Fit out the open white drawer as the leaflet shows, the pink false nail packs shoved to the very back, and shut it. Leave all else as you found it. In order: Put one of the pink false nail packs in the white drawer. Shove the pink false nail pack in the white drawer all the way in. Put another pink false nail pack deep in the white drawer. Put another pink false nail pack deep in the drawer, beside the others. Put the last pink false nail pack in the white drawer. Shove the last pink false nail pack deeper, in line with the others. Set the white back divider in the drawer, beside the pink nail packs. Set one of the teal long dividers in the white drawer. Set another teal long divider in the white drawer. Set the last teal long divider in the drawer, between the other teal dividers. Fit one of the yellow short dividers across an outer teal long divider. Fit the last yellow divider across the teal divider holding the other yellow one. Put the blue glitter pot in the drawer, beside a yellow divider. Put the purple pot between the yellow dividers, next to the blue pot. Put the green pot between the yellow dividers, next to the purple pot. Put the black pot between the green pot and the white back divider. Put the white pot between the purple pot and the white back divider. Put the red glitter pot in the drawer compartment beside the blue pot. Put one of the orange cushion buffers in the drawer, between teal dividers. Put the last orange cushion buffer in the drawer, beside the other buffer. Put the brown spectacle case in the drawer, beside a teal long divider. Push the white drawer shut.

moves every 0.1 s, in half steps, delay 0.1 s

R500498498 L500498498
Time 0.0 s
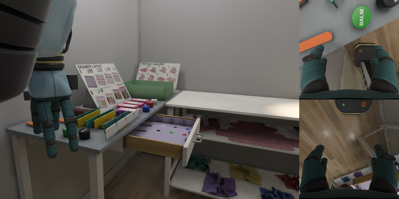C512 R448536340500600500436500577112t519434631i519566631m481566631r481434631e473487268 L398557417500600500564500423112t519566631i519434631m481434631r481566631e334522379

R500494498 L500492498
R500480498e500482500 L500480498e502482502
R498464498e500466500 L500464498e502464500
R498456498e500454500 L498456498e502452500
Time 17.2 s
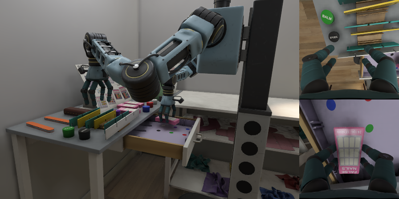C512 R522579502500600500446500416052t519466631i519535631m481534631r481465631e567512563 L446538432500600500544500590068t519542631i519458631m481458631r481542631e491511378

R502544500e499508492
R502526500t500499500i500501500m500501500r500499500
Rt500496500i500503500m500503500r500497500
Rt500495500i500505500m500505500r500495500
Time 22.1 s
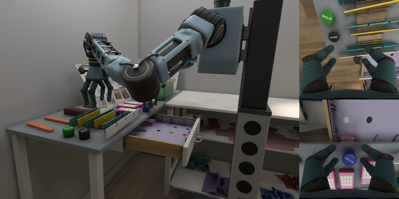C512 R495560516500600500463500407060t519462631i519537631m481538631r481463631e554499564 L446538432500600500544500590068t519542631i519458631m481458631r481542631e491511378

R370468561
R376470558
R400474546501500504500
R430482533
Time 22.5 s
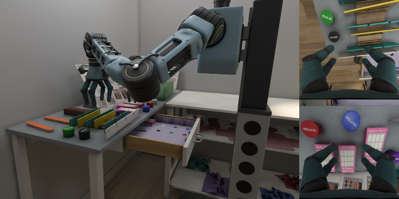C512 R473555526501600500463500407062t519461631i519539631m481539631r481461631e543495556 L446538432500600500544500590068t519542631i519458631m481458631r481542631e491511378

R463490520
hold
R497498505500500502500
hold
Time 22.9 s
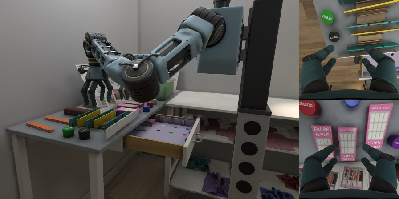C512 R464553530500600500463500407062t519461631i519539631m481539631r481461631e538492551 L446538432500600500544500590068t519542631i519458631m481458631r481542631e491511378

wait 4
R504500501
hold
hold
R502516502
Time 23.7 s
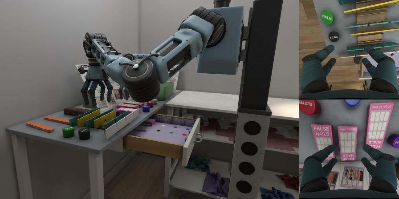C512 R464553530499600500463500407062t519461631i519539631m481539631r481461631e538492551 L446538432500600500544500590068t519542631i519458631m481458631r481542631e491511378

R503532504
R503548504
R502552502
R502546502
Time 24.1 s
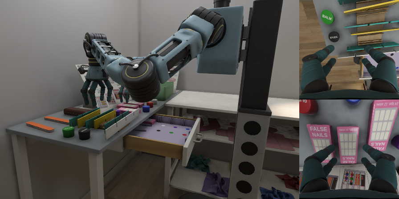C512 R464559531500600500463500407062t519461631i519539631m481539631r481461631e538494550 L446538432500600500544500590068t519542631i519458631m481458631r481542631e491511378

R502536500
R502526502
R504524499
R504522499e495502493
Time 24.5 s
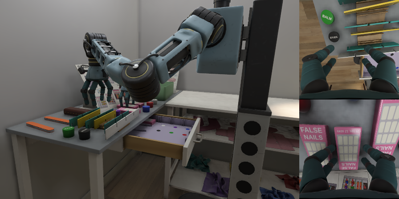C512 R463565531500600500463500407062t519461631i519539631m481539631r481461631e538497548 L446538432500600500544500590068t519542631i519458631m481458631r481542631e491511378

R504518499
R503512504
R505506505
hold
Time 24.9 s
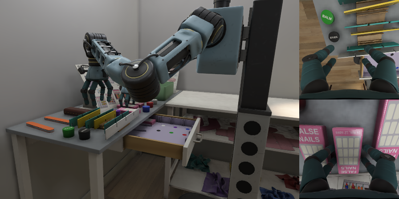C512 R464568531500600500463500407062t519461631i519539631m481539631r481461631e537497548 L446538432500600500544500590068t519542631i519458631m481458631r481542631e491511378

hold
R502498502
Rt500505500i500495500m500495500r500505500
Rt500501500i500498500m500498500r500502500
Rt500501500
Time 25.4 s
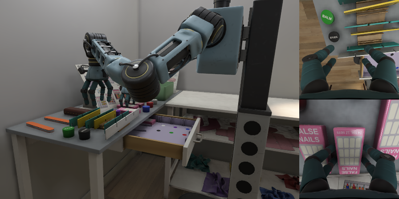C512 R464568531500600500463500407059t519463631i519538631m481538631r481462631e538497548 L446538432500600500544500590068t519542631i519458631m481458631r481542631e491511378

Rt500501500i500498500m500498500r500502500
Rt500503500m500497500
Rt500501500m500498500
Rt500501500i500498500r500502500
Rt500501500i500498500m500498500r500502500
hold
Ri500498500
R502488500t500501500r500502500
R502472500
R502444502
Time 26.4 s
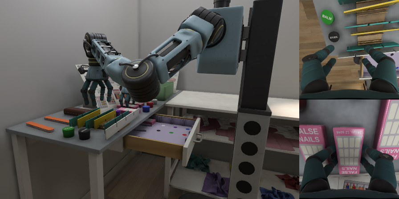C512 R464568531499600500463500407054t519465631i519535631m481535631r481465631e538497548 L446538432500600500544500590068t519542631i519458631m481458631r481542631e491511378

R504418501t500501500i500498500
R504400501m500498500
R504392499
R504390499t500501500r500502500
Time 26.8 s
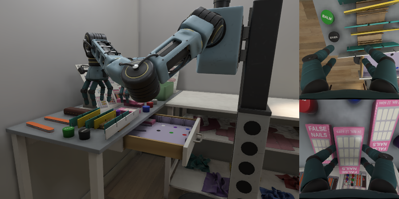C512 R464556531499600500463500407053t519465631i519535631m481535632r481465631e538493551 L446538432500600500544500590068t519542631i519458631m481458631r481542631e491511378

R507394495
R520422475
R537456450t500501500e506488511
R554494421e509506509
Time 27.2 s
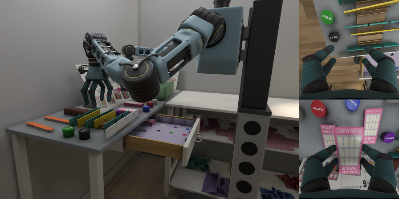C512 R465539530499600500463500407053t519465631i519534631m481534632r481466631e538487554 L446538432500600500544500590068t519542631i519458631m481458631r481542631e491511378

R568518402
R576534391
R579540386
R579542384
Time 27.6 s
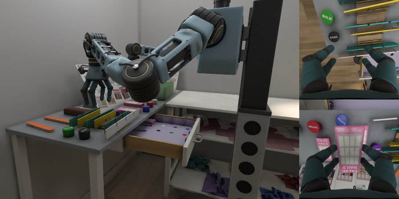C512 R474540515499600501463500407052t519465631i519534631m481534632r481466631e540489556 L446538432500600500544500590068t519542631i519458631m481458631r481542631e491511378

R581544384
R579544382
R579542384
R579540384e484532452
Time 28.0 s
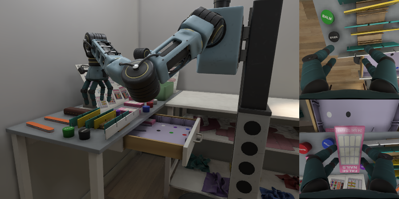C512 R487547496499600501463500407052t519465631i519534631m481534632r481466631e540496552 L446538432500600500544500590068t519542631i519458631m481458631r481542631e491511378

R579540386
R571548398
R560558416
R540576443
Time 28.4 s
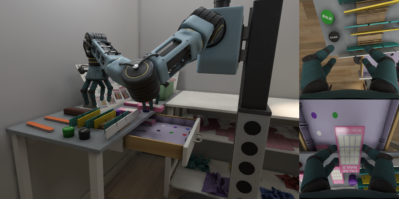C512 R499555476499600501463500407052t519465631i519534631m481534632r481466631e537502543 L446538432500600500544500590068t519542631i519458631m481458631r481542631e491511378

R522590470
R511586490
R506570499
R502544502
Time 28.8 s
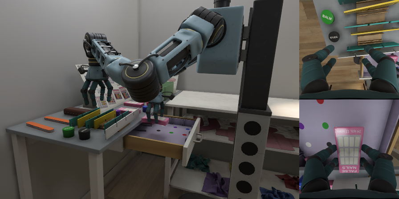C512 R504569469500600500463500407052t519466631i519534631m481534632r481466631e538508537 L446538432500600500544500590068t519542631i519458631m481458631r481542631e491511378

R502522502
hold
hold
hold
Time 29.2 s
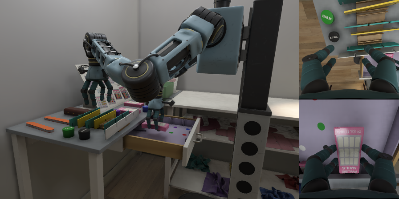C512 R504575469499600500463500407052t519466631i519534631m481534632r481466631e539510536 L446538432500600500544500590068t519542631i519458631m481458631r481542631e491511378

R500510502
R498524502
R496540503500498500500
R492550503
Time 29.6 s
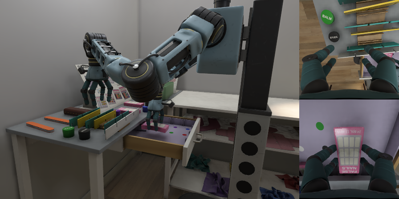C512 R504577469499600500463500407052t519466631i519534631m481534632r481466631e540511536 L446538432500600500544500590068t519542631i519458631m481458631r481542631e491511378

R485544506
R475534510
R468520513
R466514516
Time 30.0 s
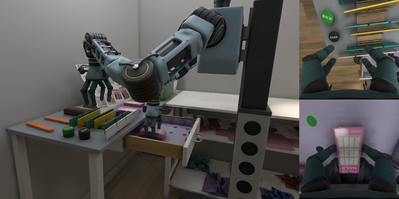C512 R501584470500600500464500407052t519466631i519534631m481534632r481466631e540513534 L446538432500600500544500590068t519542631i519458631m481458631r481542631e491511378

R468510515
R472508513
R481504509t500499500i500500499m500500499r500499500
Rt500497500i500503500m500503500r500496500
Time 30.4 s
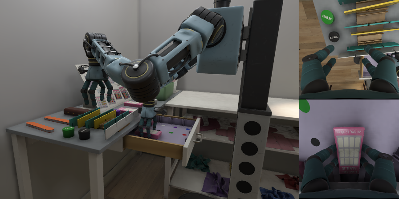C512 R495586473500600500464500407052t519465631i519534631m481534632r481466631e539512532 L446538432500600500544500590068t519542631i519458631m481458631r481542631e491511378

Rt500495500i500505500m500505500r500495500
Ri500505500m500505500r500495500
hold
Rm500504500r500495500
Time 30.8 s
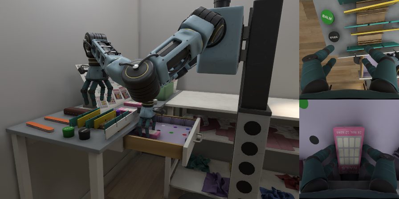C512 R494586473499600500464500407062t519461631i519539631m481537631r481464631e539512532 L446538432500600500544500590068t519542631i519458631m481458631r481542631e491511378

hold
R502496500m500504500r500494499
R502482500m500505500r500493499
R506468499t500506500i500494500m500495500r500504500
R521466495t500512500i500488500m500489500r500512500e496488513
R540472486t500512500i500488500r500512500e500494512
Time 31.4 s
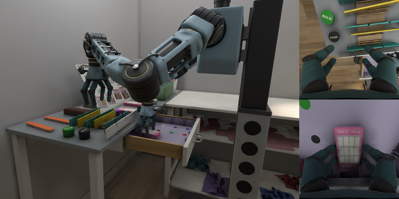C512 R494585473499600500464500407062t519461631i519539631m481539631r481460631e539512533 L446538432500600500544500590068t519542631i519458631m481458631r481542631e491511378

R557484479t500512500i500488500m500488500r500512500e506502509
R565492476t500513500i500488500m500488500r500512500e509510507
R571498473t500512500i500488500m500487500r500512500e511514502
R571500475t500506500i500495500m500494500r500507500
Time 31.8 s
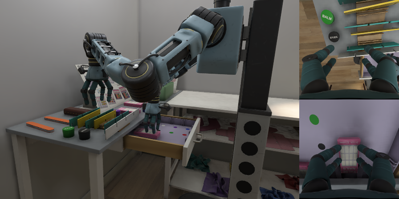C512 R502581470499600500464500407032t519477631i519525631m481525631r481475631e540511535 L446538432500600500544500590068t519542631i519458631m481458631r481542631e491511378

R571500475500502498500t500504500i500495500m500494500r500505500
R565502477t500503499i500496499m500496499r500503499
R550514482t500507498i500491497m500491497r500508497
R531526489t500501500i500498500m500499500r500502500
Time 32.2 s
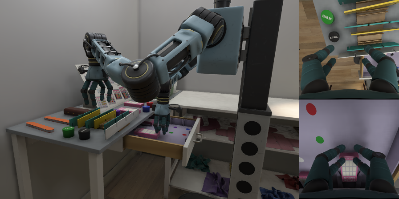C512 R513581465499600500463500407017t519485631i519518631m481516631r481483631e542514535 L446538432500600500544500590068t519542631i519458631m481458631r481542631e491511378

R506530497
R487528506t500497501
R462520516
R443510525
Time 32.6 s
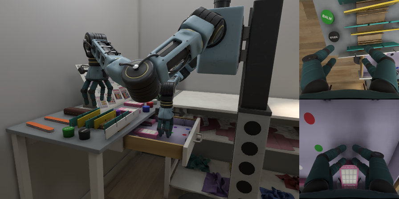C512 R516585464500600500463500407013t519486631i519515631m481515631r481485631e543516534 L446538432500600500544500590068t519542631i519458631m481458631r481542631e491511378

R428502530
R424498530
R428498530
R435498526
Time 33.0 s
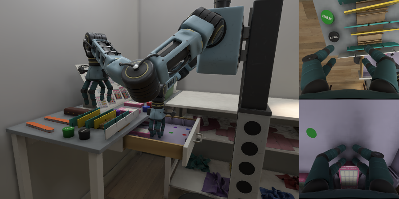C512 R505587468500600500463500407014t519485631i519515631m481515631r481485631e541514533 L446538432500600500544500590068t519542631i519458631m481458631r481542631e491511378

R451498522
R466498516
R481498509
hold
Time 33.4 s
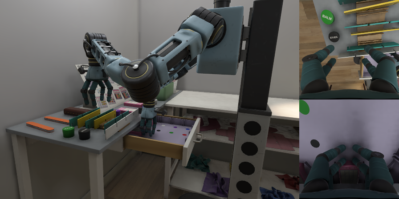C512 R495587472500600500463500407014t519485631i519515631m481515631r481485631e539513532 L446538432500600500544500590068t519542631i519458631m481458631r481542631e491511378

hold
hold
hold
R514488496
R521472493
